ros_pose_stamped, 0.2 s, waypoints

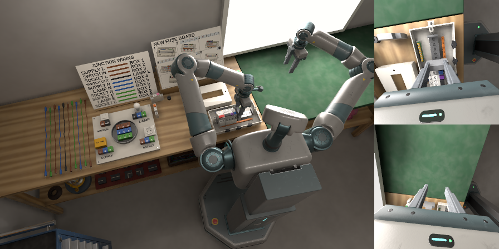R 565 -332 238, 0 0 -100, -100 -7 0, 56. L 422 -22 94, -1 0 -100, -100 -7 1, 43. Base. Camera -301 381 1408, 46 -6 -88, -18 -98 -3
right_pose: {position: {x: 0.5645, y: -0.3319, z: 0.2380}, orientation: {x: 0.731, y: -0.683, z: 0.002, w: 0.001}}
right_gripper: {position: 0.0562}
left_pose: {position: {x: 0.4224, y: -0.0221, z: 0.0944}, orientation: {x: 0.732, y: -0.682, z: -0.004, w: 0.001}}
left_gripper: {position: 0.0435}
base: {forward: 0.0000, left: 0.0000, turn_left: 0.000}

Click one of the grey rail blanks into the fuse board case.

right_pose: {position: {x: 0.5645, y: -0.3320, z: 0.2380}, orientation: {x: 0.731, y: -0.683, z: 0.002, w: 0.002}}
left_pose: {position: {x: 0.4220, y: -0.0171, z: 0.0896}, orientation: {x: 0.732, y: -0.682, z: 0.001, w: 0.000}}
left_gripper: {position: 0.0336}
